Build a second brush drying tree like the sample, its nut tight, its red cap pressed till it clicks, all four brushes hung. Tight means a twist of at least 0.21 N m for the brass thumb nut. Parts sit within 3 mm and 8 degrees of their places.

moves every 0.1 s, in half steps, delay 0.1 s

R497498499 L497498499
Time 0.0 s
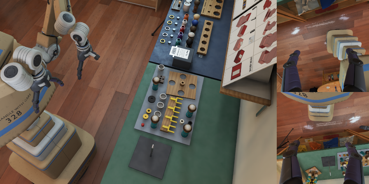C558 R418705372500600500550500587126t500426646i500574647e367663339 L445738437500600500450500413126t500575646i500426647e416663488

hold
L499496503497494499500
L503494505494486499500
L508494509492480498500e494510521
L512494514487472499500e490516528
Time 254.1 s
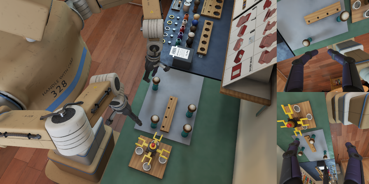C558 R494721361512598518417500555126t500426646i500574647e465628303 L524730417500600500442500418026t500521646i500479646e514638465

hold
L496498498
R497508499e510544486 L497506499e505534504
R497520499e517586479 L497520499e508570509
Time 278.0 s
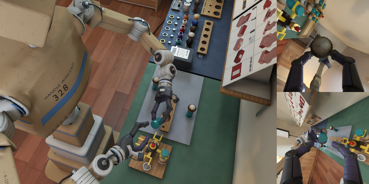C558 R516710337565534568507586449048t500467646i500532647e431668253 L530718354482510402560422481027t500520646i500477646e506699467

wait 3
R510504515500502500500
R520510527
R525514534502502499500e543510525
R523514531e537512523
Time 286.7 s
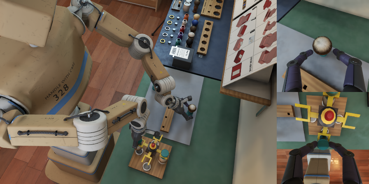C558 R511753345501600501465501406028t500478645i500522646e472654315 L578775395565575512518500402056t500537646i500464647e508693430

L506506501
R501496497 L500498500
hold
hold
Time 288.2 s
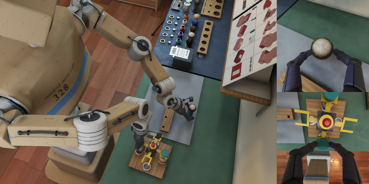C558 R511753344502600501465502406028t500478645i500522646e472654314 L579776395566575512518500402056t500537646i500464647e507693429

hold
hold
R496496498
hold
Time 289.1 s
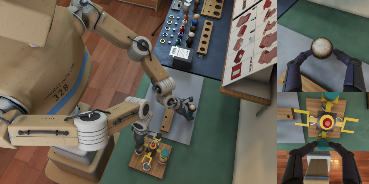C558 R511754344501600501465501406028t500478645i500522646e472655315 L579776395566575512518500402056t500537646i500464647e507693429

Rt500523490i500466484 Li500501500
Rt500508498i500488497 Lt500493499i500510498
Rt500499500i500501500 Lt500497500i500503500
Rt500497500i500503500 Lt500490498i500513497
Rt500495500i500504500 Lt500501501i500497501
Rt500492500i500507500
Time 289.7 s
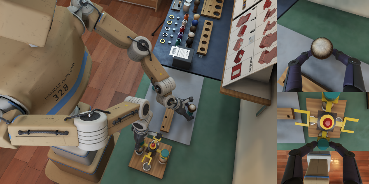C558 R511754344501600501465501406034t500475645i500525646e472655315 L579776395566575512518500402040t500529645i500473645e507693429

Lt500504501
Ri500504500
R497494499i500501500 L493492500
R497476499 L480478499
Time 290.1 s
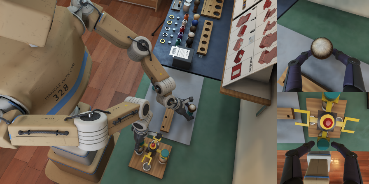C558 R511754344501600501465501406047t500468645i500531646e472655315 L578776395566575512518500402049t500533646i500467647e507693429

R497454499 L463460495498500501500
R496432498500502500500 L446442483488496508500
R498420497500508500500 L435432474474492515500
R499436488498532501500 L441438465461488524500
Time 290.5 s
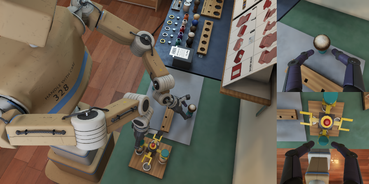C558 R512743344501600501464502407047t500468645i500531646e471646313 L570767392563577507519494402050t500533646i500467647e512689439

R503460483499556503500 L451450458451484535500
R506482479501566502500 L455458453448480544500
R506494479501566502500 L457460454449478546500
R504498481501566502500 L457462454451478549500
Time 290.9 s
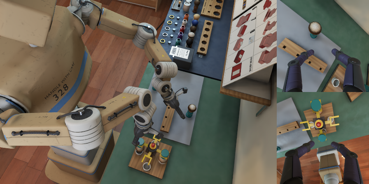C558 R513735341501600501429501429047t500468645i500531646e470646311 L559757382542589483537466413050t500533646i500467647e513688446

R504498481500566500500 L456462452454478554500
R506500479500566500500 L455462453458478556500
R505500478500568500500e502506503 L454462452460478560500
R504498481500566500500 L455464453466480561500
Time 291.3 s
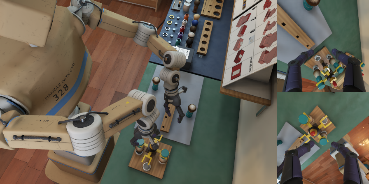C558 R515736336500600501403501474047t500468645i500531646e470648309 L549750372511590457565461435050t500533646i500467647e513687446

R504498481500566500500 L456464452470482563500e503470455
R503498479500566500500e501504502 L455466453474484563500e505458442
R503498479500568500500e501502504 L457468457480486561500e496444421
R506498479500566500500e501504504 L466474467486490548500e489446414
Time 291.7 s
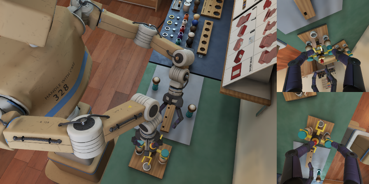C558 R517736332501600501405500530047t500468645i500531646e470649308 L539742359474574438587490452050t500533646i500467647e514679434

R506498479500566500500e502508503 L480478480491492530500e484464429
R504498481500568500500e502508503 L486484493496496515500e487482458
R502498482500568500500e502508503
R503498483500562500500e503508508
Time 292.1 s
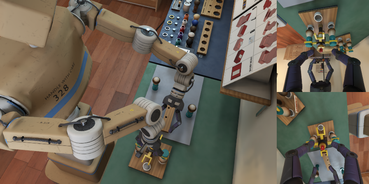C558 R519736328501600501427500569047t500468645i500531646e471649307 L537739356467567434590500456050t500533646i500467647e512674425

R503498483500558500500e502504506
R501498487500544500500
R499498491500530500500
R497498495500514500500
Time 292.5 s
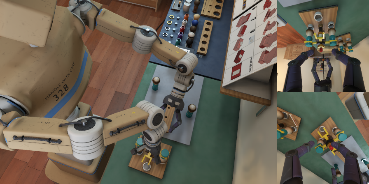C558 R521736325500600500459500591047t500468645i500531646e471650307 L537740356467567434590500455050t500533646i500467647e512674425

R494498499500504500500
hold
hold
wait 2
L491496501 B500504500
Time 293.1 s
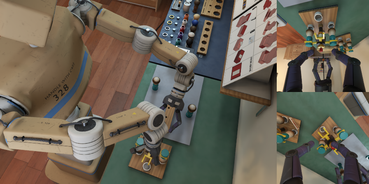C558 R521736324500600500462500593047t500468645i500531646e471650307 L537740356467567434590500455050t500533646i500467647e512675425

B500516500
B500529500
R499496510 B500534500
B499526500
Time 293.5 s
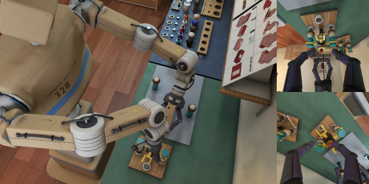C558 R524736335500600500462500593047t500468645i500531646e474650318 L541740367467567434590500455050t500533646i500467647e515675435

hold
hold
hold
hold
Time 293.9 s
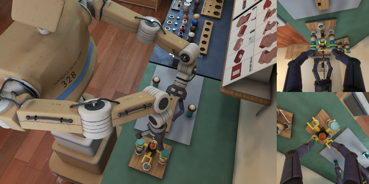C558 R525736336500600500462500593047t500468645i500531646e475650319 L541739368467567434590500455050t500533646i500467647e516674437

hold
hold
hold
hold
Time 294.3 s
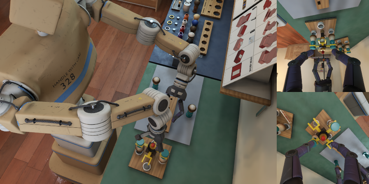C558 R525736338500600500462500593047t500468645i500531646e475650320 L541740369467567433590500455050t500533646i500467647e516675437

R494502499i500499500 L489498498
R494520502t500503500i500495499 L483510489
R495540503t500513497i500481495 L477522479
R497546502t500504500i500493499 L471534467
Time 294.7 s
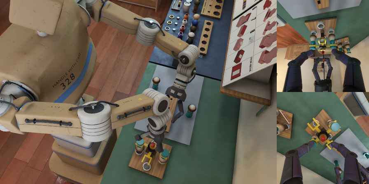C558 R525739338500600500462500593042t500470645i500528646e475653321 L540742367467567434589500455050t500533646i500467647e515676436

R496542501t500514496i500480494 L467544457500498500500
R496534501t500495502i500509503 L469538461
R496528501 L475530469
R496514501i500514504 L480522477
